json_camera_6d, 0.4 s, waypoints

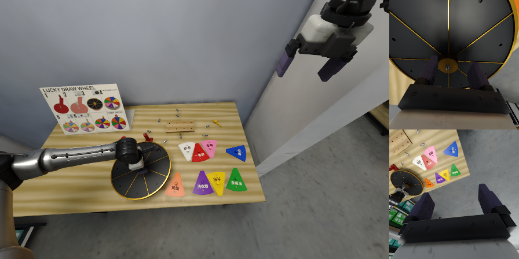R 275 -149 330, 0 56 83, 98 15 -10, 94. L -260 175 645, 0 56 83, 31 79 -53, 64. Base. Head 11 56. Camera 737, 0 -56 -83
{"right": {"position": [0.275, -0.149, 0.330], "rotation": [0.184, -0.817, 0.546, 0.983, 0.153, -0.102], "gripper": 0.094}, "left": {"position": [-0.260, 0.175, 0.645], "rotation": [0.951, -0.257, 0.172, 0.309, 0.791, -0.528], "gripper": 0.064}, "base": [0.000, 0.000, 0.000], "head": [0.185, 0.981]}

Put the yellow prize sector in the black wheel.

{"right": {"position": [0.276, -0.149, 0.329], "rotation": [0.184, -0.817, 0.546, 0.983, 0.153, -0.103], "gripper": 0.094}, "left": {"position": [-0.105, 0.186, 0.612], "rotation": [0.987, 0.137, -0.087, -0.163, 0.821, -0.547], "gripper": 0.034}, "base": [0.000, 0.000, 0.000], "head": [0.185, 0.981]}
